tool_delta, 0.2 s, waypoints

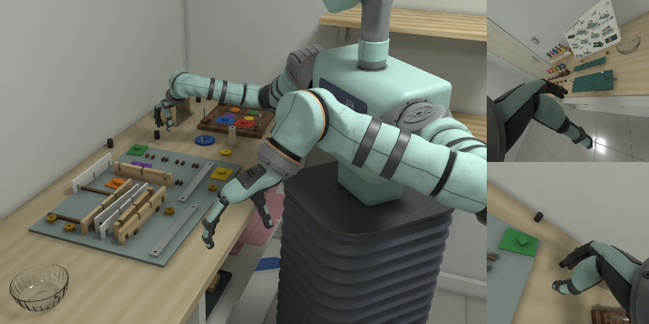R -259 747 1626, 0 100 0, -72 0 69, 35, tips 13 16 105, 18 63 106, 3 63 105. L 1 467 641, 0 100 0, 91 0 42, 81, tips 13 10 103, 18 -89 104, 3 -90 105. Base. Camera 828, 1 48 88, 100 -2 0

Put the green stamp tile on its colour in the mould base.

R551514499500500512499t500500500i500500500m500500500 L500500500500500500500 B500500500
